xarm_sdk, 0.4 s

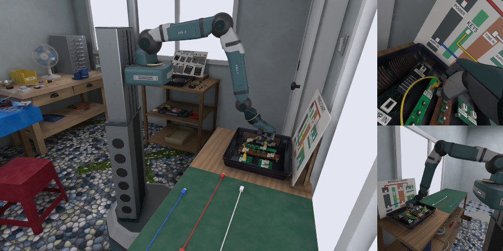R 644 -114 833, 10 5 -99, 95 -31 8, 0, tips 15 35 124, 17 57 126, 7 45 64. Base. Camera 308 -1079 1358, -5 91 -42, 100 6 2
arm.set_servo_cartesian([644.0, -113.6, 833.5, 175.4, -4.6, 72.0])
arm.set_gripper_position(4)
arm.move_thumb(15.2, 35.2, 123.8)
arm.move_index(17.1, 56.8, 125.6)
arm.move_middle(6.7, 44.5, 63.9)
base.move(0.0, 0.0, 0.0)

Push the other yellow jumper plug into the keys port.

arm.set_servo_cartesian([642.6, -111.5, 822.7, 175.6, -4.5, 72.0])
arm.move_thumb(19.6, 69.9, 106.5)
arm.move_index(23.5, 20.9, 104.6)
arm.move_middle(6.7, 44.7, 64.1)
